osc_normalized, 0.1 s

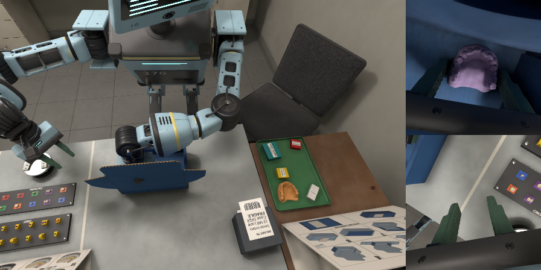R 515 -305 957, 9 28 -95, 76 -64 -12, 40. L 537 -84 837, 14 2 -99, 7 -100 -1, 74. Base. Camera 848 92 1607, -54 6 -84, 5 100 4

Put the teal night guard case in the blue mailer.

[0.000, 0.000, 0.000, 0.000, 0.000, 0.000, 0.27, 0.002, 0.002, 0.123, 0.000, 0.000, 0.000, -0.35, 0.000, 0.000, 0.000]
